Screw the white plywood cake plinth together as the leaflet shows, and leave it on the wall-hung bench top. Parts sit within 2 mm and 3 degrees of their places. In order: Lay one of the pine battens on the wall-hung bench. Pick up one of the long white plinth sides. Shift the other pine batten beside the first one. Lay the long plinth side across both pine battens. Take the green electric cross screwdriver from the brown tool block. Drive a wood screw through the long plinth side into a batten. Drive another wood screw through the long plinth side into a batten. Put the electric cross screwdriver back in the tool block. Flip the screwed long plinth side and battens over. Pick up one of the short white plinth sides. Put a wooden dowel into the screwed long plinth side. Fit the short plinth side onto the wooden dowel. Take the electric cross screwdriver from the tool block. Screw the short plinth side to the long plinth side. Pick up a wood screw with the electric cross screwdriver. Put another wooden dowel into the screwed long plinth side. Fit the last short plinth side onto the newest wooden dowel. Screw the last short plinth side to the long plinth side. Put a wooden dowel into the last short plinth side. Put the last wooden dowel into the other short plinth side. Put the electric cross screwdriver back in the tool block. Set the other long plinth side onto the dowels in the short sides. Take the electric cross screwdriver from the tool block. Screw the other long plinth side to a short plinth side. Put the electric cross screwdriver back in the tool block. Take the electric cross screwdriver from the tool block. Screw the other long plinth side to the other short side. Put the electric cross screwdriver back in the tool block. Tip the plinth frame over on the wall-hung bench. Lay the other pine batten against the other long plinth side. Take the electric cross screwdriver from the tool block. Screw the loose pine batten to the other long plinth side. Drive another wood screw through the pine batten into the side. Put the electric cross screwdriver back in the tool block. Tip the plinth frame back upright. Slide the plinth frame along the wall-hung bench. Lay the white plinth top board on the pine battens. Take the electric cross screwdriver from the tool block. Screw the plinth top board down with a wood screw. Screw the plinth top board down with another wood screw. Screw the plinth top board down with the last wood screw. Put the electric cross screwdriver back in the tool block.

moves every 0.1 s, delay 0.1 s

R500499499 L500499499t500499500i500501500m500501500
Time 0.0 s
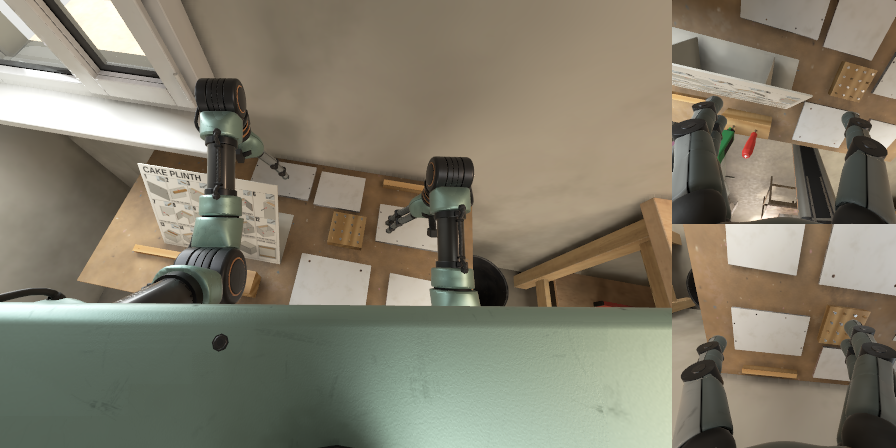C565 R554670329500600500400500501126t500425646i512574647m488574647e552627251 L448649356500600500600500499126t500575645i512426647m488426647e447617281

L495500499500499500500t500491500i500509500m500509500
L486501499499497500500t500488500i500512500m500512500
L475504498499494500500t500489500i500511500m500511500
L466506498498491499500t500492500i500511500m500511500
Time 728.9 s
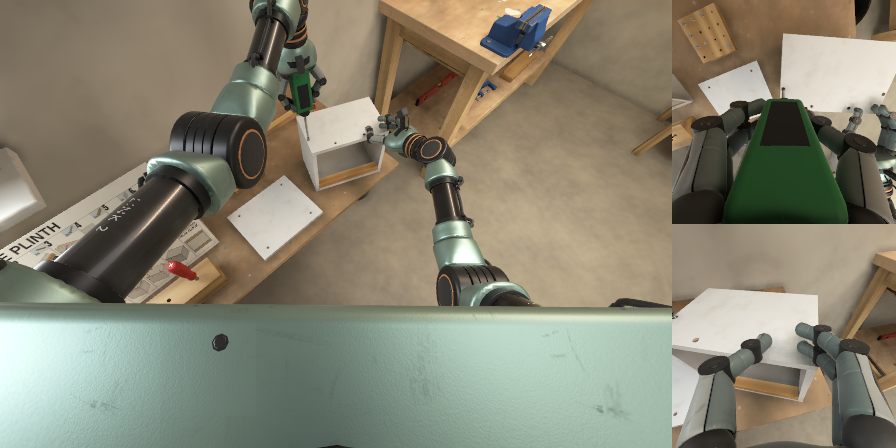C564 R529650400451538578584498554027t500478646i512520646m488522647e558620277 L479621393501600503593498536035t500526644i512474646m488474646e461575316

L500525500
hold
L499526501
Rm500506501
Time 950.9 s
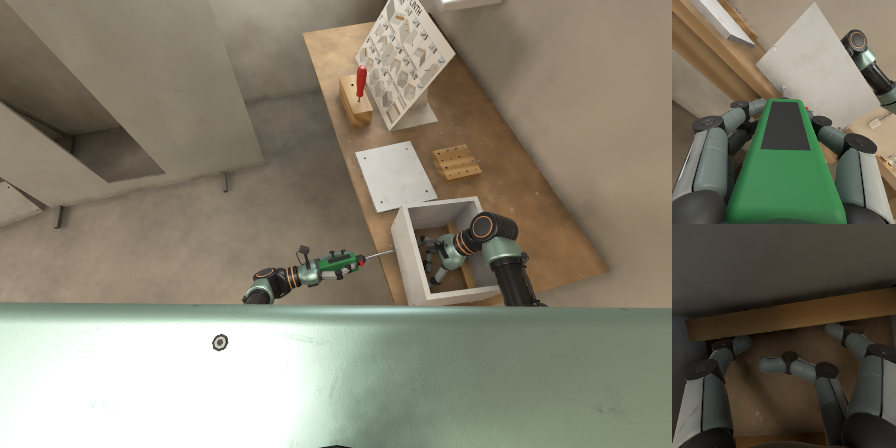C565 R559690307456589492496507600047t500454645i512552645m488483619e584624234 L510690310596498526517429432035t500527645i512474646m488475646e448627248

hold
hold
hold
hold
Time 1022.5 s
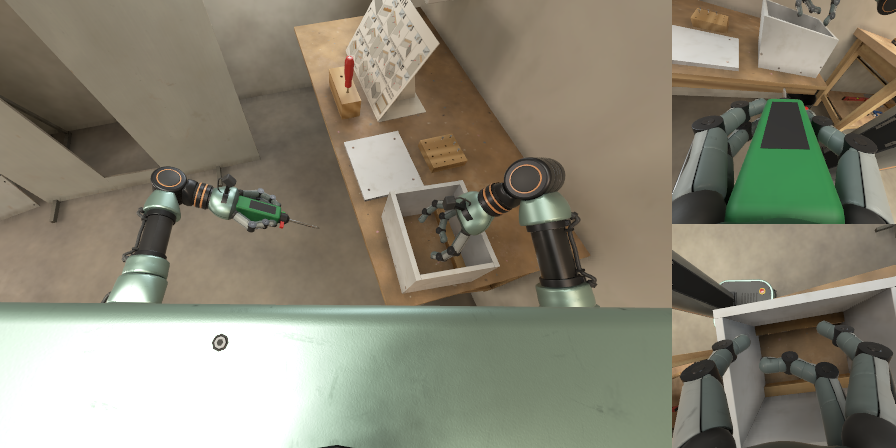C565 R555648314453588493494505600044t500453645i512544647m488483619e596619243 L458656333590543491501478402035t500527645i512474646m488475646e413621259

R495470506503500504500 L469470524513508510500
R495471506503500504500 L470471524513508510500
R494471506503500504500 L471472523512508510500
R495473505503500503500 L472473521511508510500
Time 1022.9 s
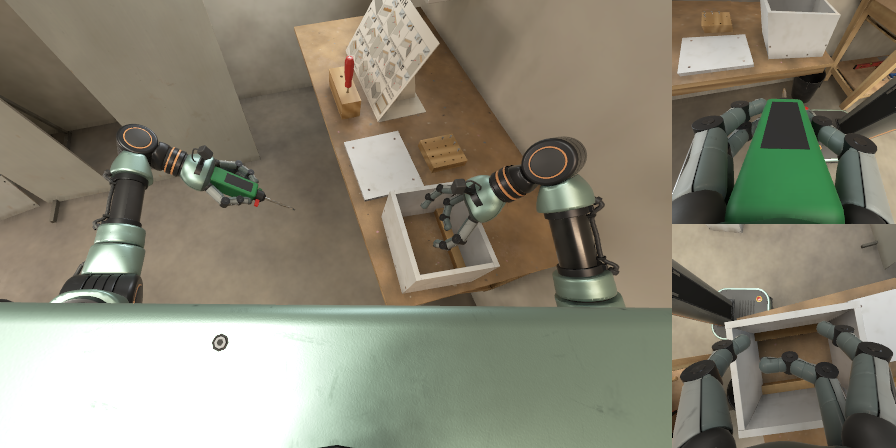C565 R553634317449586497494500600044t500453645i512544647m488483619e602615248 L443643344580559490489498401035t500527645i512474646m488475646e405612272

R495475505503500503500 L474474519511507509500
R496480503502500503500 L480479515509506507500
R497483503 L483483512507505506500
R498488502501500501500 L488487508505503504500
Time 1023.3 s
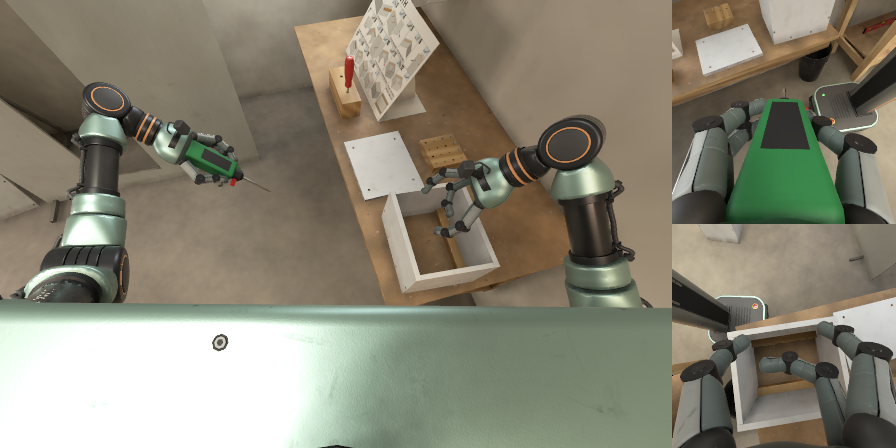C565 R551625319446584500494497600044t500453645i512544647m488483619e604613252 L434635352572568491480509402035t500527645i512474646m488475646e403607279

R499492501501500501500 L493491505504502503500
R500496499 L497495502
hold
hold
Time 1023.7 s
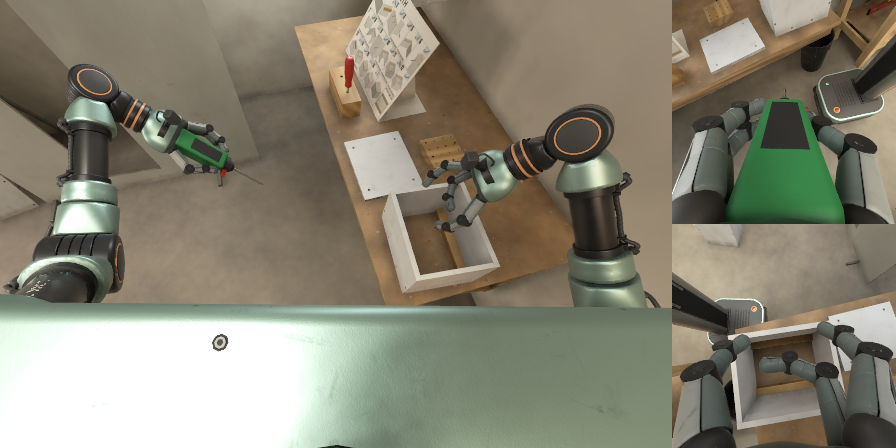C565 R551622320445583500494496600044t500453645i512544647m488483619e604613254 L430632355569572493476514404035t500527645i512474646m488475646e402605281

hold
hold
hold
R501499498 L501498498
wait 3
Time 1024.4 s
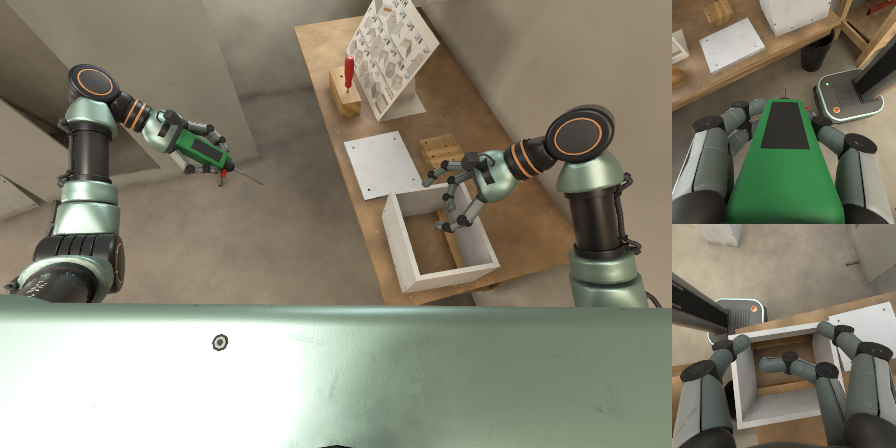C565 R551622320445583500494496600044t500453645i512544647m488483619e605613254 L430632355569572493476513404035t500527645i512474646m488475646e402605281

B501501497
B505503490
L500498499 B511507479
B517511467
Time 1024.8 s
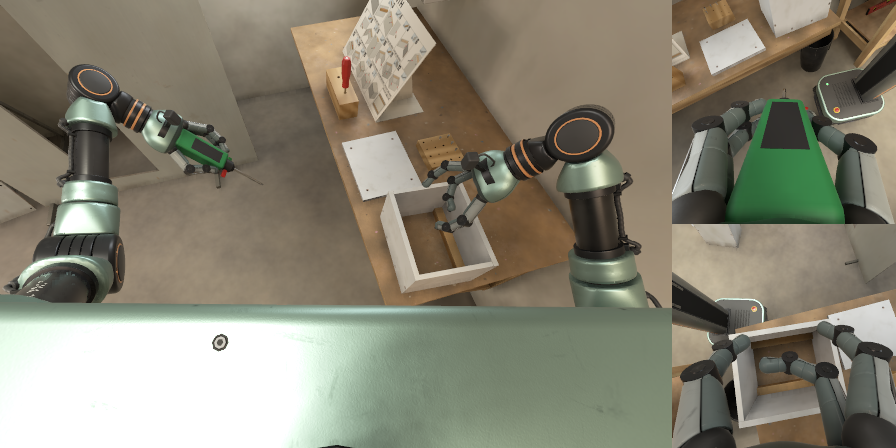C565 R551622320445583501494495600044t500453645i512544647m488483619e605613255 L430632355569572493476514404035t500527645i512474646m488475646e402605281

B523515456
B528517446
B532519438
B535521432
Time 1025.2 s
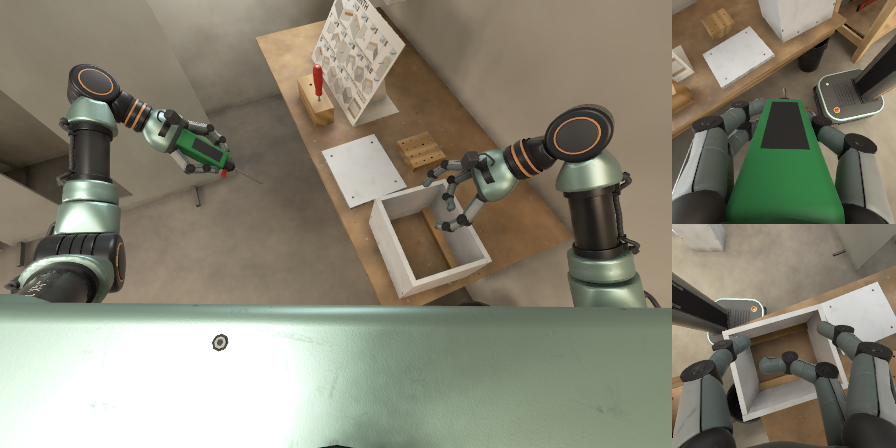C565 R551622320445583500494496600044t500453645i512544647m488483619e605613254 L430632355569572493476513404035t500527645i512474646m488475646e403605282

B538523427
B541524421
B542524419
B542525419
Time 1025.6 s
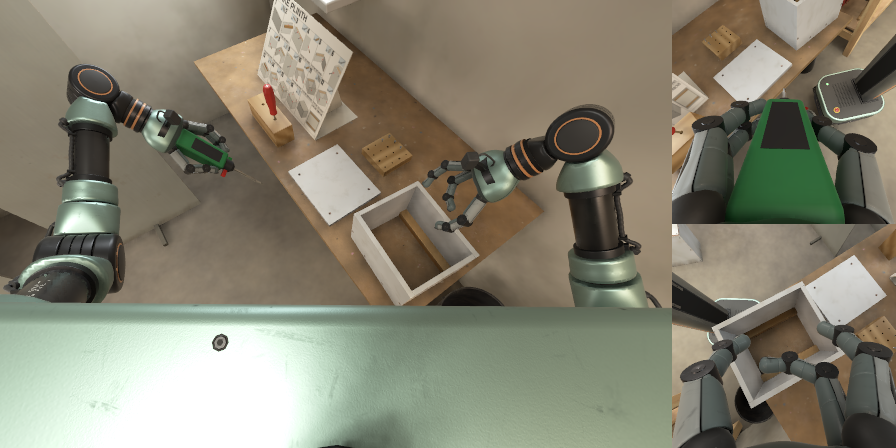C565 R551622320445583501494495600044t500453645i512544647m488483619e605613254 L430632355569572493476513404035t500527645i512474646m488475646e403605282

B542524421
B539523426
B537521430
B533520435
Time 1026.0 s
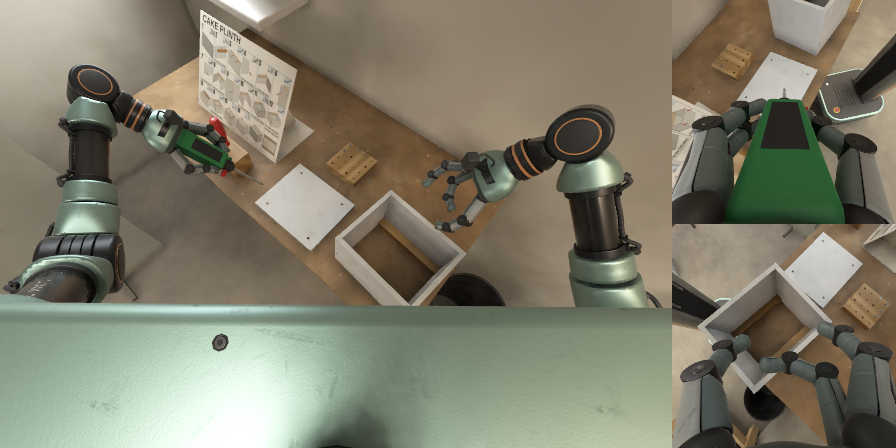C565 R551622320445583500494496600044t500453645i512544647m488483619e606612254 L430632354569572493476513404035t500527645i512474646m488475646e402605276

B528517444
B524515451
B519512464
B513509475
